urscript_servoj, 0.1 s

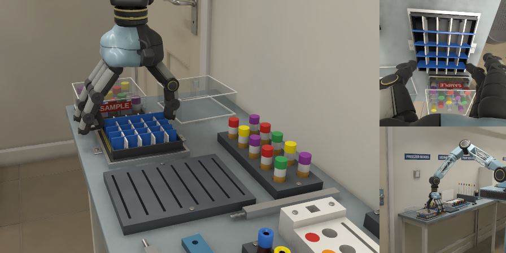R joints 13 58 45 108 -60 42 -110, 647 223 50, -1 1 -100, -100 4 1, 118, tips 0 -74 176, 30 100 174, 0 67 178, -30 101 173. Torso joints 591. Camera 439 -536 370, 36 84 -41, 92 -39 1
servoj([0.2305, 1.0067, 0.7800, 1.8831, -1.0467, 0.7358, -1.9271])
rq_move(58)
set_thumb([0.000, -0.074, 0.176])
set_index([0.030, 0.100, 0.174])
set_middle([0.000, 0.067, 0.178])
set_ring([-0.030, 0.101, 0.173])
set_torso([0.591])

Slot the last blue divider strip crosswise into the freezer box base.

servoj([0.2274, 1.0095, 0.7746, 1.8832, -1.0521, 0.7298, -1.9227])
rq_move(83)
set_thumb([0.000, -0.069, 0.177])
set_middle([0.000, 0.059, 0.179])
set_ring([-0.030, 0.101, 0.174])
